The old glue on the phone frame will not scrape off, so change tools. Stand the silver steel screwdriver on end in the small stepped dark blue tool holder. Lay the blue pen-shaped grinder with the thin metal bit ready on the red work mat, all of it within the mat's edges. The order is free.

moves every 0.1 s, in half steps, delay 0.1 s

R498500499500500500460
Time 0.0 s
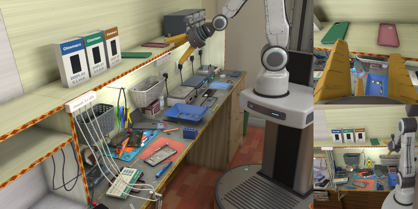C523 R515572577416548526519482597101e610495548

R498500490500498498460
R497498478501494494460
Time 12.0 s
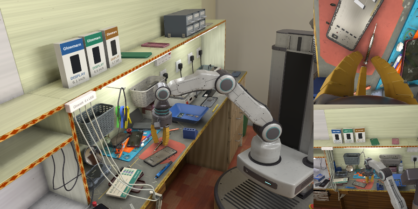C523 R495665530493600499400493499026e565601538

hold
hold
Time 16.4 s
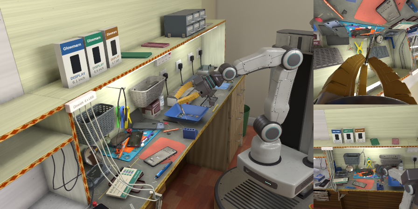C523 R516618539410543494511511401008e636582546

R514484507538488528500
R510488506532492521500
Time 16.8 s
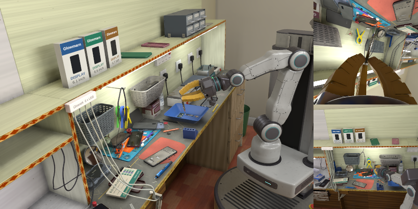C523 R520615540403525495515542411008e643584546

R498496500507498504500
hold
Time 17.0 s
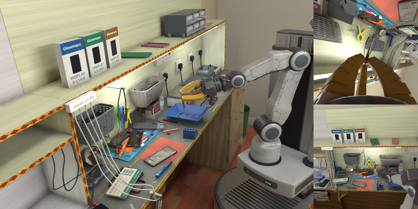C523 R520614540402521495514548414008e643584546

hold
hold
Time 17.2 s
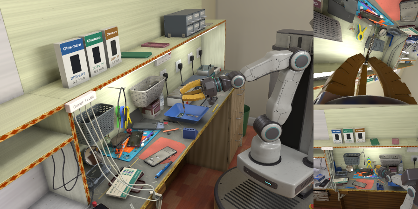C523 R520614540402520495514549414008e644584546

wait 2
R496502499
hold
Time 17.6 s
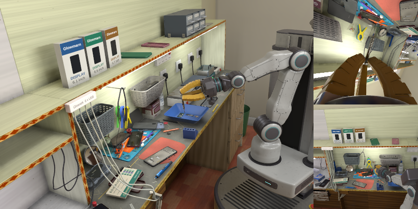C523 R520614540402520495514549414008e643584546

R498502500
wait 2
R498506500
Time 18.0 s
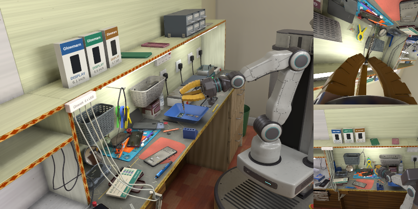C523 R520614540402520495514549414008e643584546

R498518500e500518500
R498534499e500536500
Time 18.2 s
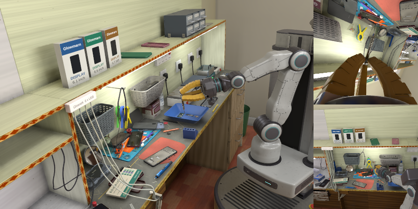C523 R520614540402520495514549414008e643584546

R498546499e500542500
R498550500e498540500
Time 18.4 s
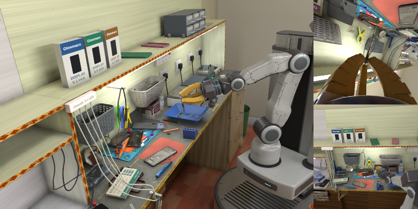C523 R520618540402521495514549414008e643588546

R498546500e498540500
R498540500e500540500
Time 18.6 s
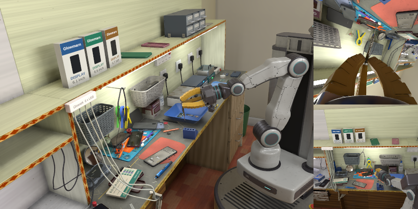C523 R520624540402520495514549414008e643592546

R498532500e504540499
R498518500e504532501
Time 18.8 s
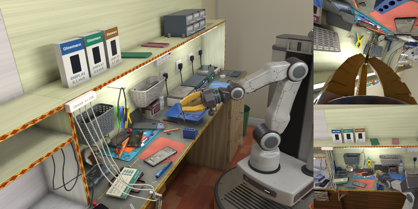C523 R520629540402520495514549414008e643596546

hold
hold
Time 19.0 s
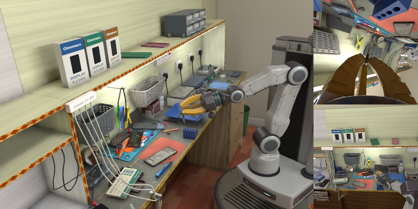C523 R520631540402520495514549414008e643600546

hold
hold
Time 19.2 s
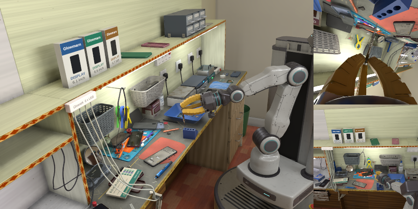C523 R520630540402520495514549414008e643601546

R500504500
R500506500
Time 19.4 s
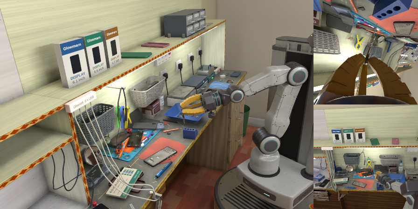C523 R520631540402520495514549414008e643600546

R500512500
R500516500
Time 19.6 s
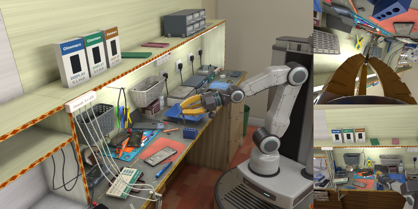C523 R520631540402520495514549414008e643601546

R500520500502500501500
R500524500
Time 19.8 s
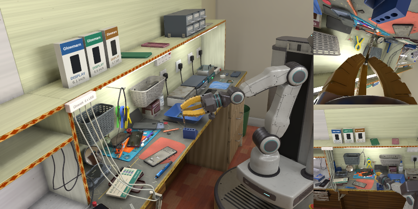C523 R520633540402520495514549414008e643600546

R500526500500500500500
R500526500
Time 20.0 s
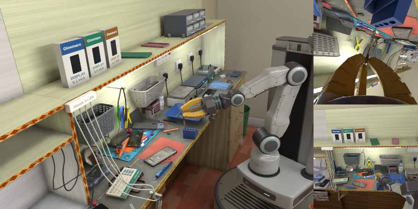C523 R520635540402520495514550414008e642600546

R500522500
R500518500
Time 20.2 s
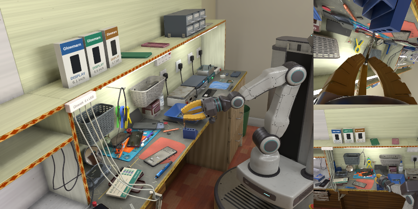C523 R521638540402520495514550414008e641600546

R500512500
R498508500
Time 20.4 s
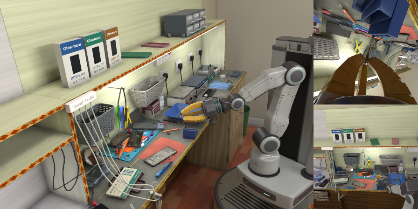C523 R521640540402520495514550414008e640600546

hold
hold
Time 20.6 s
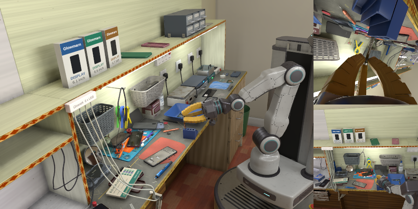C523 R521640540402519495514550414008e640600546

hold
R498500500500500500500
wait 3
R498502499500500500529
hold
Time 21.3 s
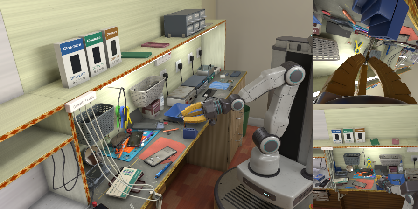C523 R521640540402519496514550414008e640600546

hold
hold
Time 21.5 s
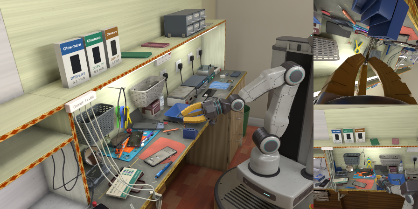C523 R521641540402519495514550414013e640600546

R498500500
hold
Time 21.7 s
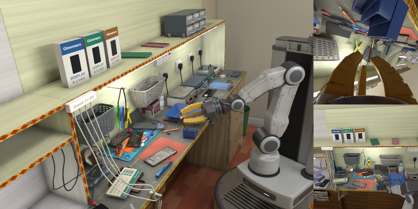C523 R521641540402519495514550414029e640600546

hold
hold
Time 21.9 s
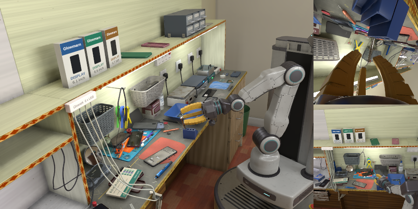C523 R521640540402519495514550414036e640600546

R502500500500500498500
R508502500501500494500
R515502501502500489500
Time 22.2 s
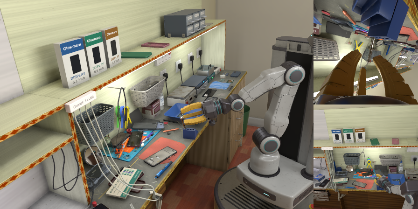C523 R521640540402520495514549414036e640600546

R521502501501500485500
R525500500500500484500
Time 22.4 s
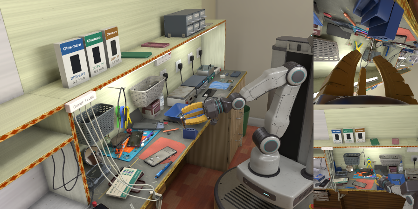C523 R523641540403523495516549414036e643600546

R518498500501500485500
R510500500502500489500
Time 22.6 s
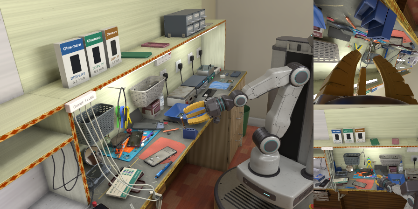C523 R526641541404529496519548414036e646602546

R504500501
hold
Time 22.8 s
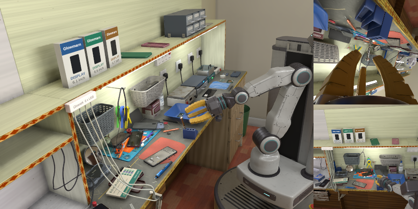C523 R527640541406533495521548415036e648602546

hold
hold
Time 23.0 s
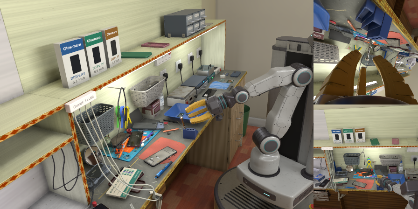C523 R527640541406534496521548415036e649602546

R498496499e500492500
R498482499e500480500
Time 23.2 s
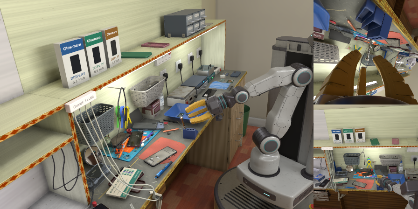C523 R527640541406534496521548415036e648602546

R498466500e500466500
R498454500e502460500
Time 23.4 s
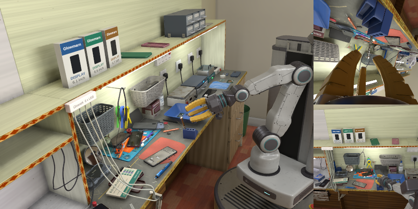C523 R527637541406534496521548415036e648600546

R498450500e502460500
R498456499e502460500
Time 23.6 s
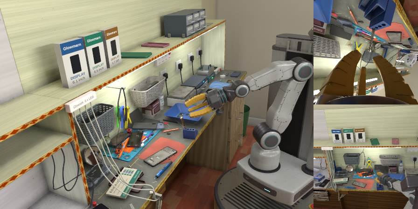C523 R527631541406533496521548415036e649596546

R498460499e500460500
R498462499e500460500
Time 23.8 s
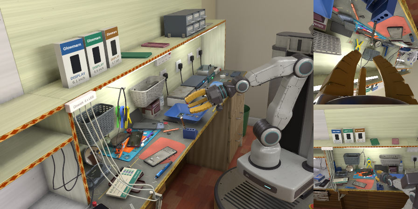C523 R527626541406534496521548415036e649591546

R498462500e500460500
R498462500e500460500
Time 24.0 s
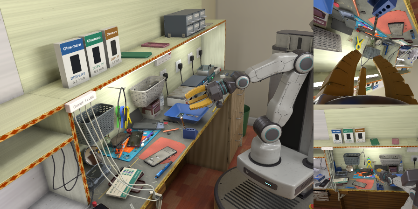C523 R527622541406534496521548415036e649587546

R498470500e498460500
R498486499e496468501
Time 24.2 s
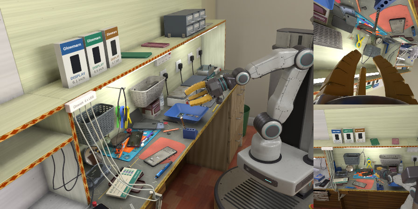C523 R527618541406534496521548415036e649583546

hold
hold
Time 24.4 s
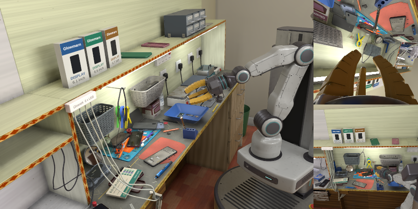C523 R527617541406534496521548415036e648579546

hold
hold
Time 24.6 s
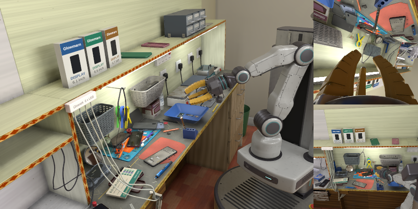C523 R527617541406534495521548415036e648578546

R494506491499498496500
R487512479500494492500
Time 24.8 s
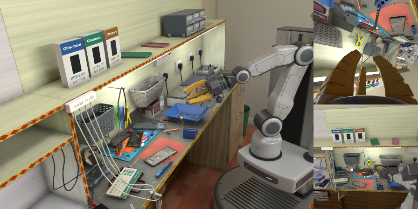C523 R527617540406534495521548415036e648579546

R478522462501490485500
R470532445501486479500
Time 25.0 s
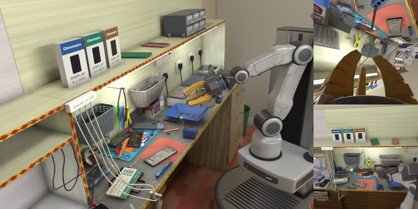C523 R526619537408538493526547415036e646578547

R460544427503482470500
R454552414504478466500
